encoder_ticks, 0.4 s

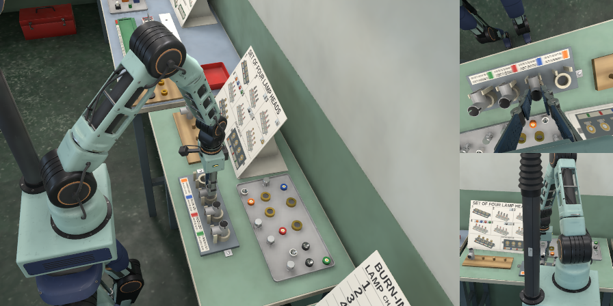R joints -15 38 9 121 -15 22 34, 401 158 81, -1 0 -100, -4 100 0, 25. Torso joints 436. Base. Camera 203 -697 1182, 20 65 -73, 97 -25 4
1875,2481,2152,3426,1877,2302,2434,25,436,0,0,2048

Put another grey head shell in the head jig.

1875,2481,2151,3426,1877,2302,2435,48,436,0,0,2048
